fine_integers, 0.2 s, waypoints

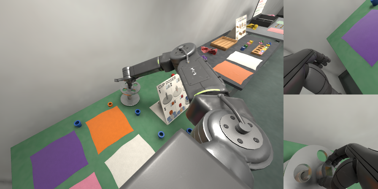R 610 -358 1021, 0 -2 -100, 80 -61 1, 28, tips 15 18 105, 21 58 105, 7 58 105, -9 36 47, -18 35 43. L 369 432 1000, 0 0 -100, -100 0 0, 81, tips 13 10 103, 18 -89 104, 3 -90 105, -11 -90 102, -24 -88 86. Base. Head -40 48. Camera 116 -51 1567, 51 -43 -75, -64 -77 0
61022,-35781,102144,27987,13862,-166,2756,1537,1759,10473,2136,5767,10525,679,5781,10543,-859,3566,4720,-1813,3466,4270,36949,43198,100016,22194,-22202,-19,8060,1260,1035,10330,1774,-8904,10425,337,-8954,10525,-1056,-9012,10210,-2368,-8788,8574,0,0,0,-6965,8387

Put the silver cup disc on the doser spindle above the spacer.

61848,-35711,101105,27684,14467,-188,1238,1878,5826,8579,1727,3564,9623,519,3904,9648,-889,3508,4695,-1778,3467,4261,36904,43252,100004,22198,-22206,-12,8060,1260,1035,10330,1774,-8904,10425,337,-8954,10525,-1056,-9012,10210,-2368,-8788,8574,0,-17,-2,-6968,8386
